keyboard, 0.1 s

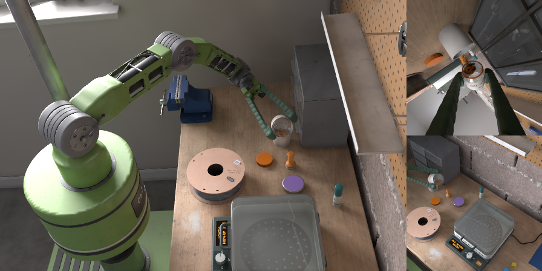R 131 1157 1130, 42 9 -90, 81 -48 33, 71. Camera 1290, -9 72 69, 99 12 0

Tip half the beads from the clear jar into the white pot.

> w1 k1 x3
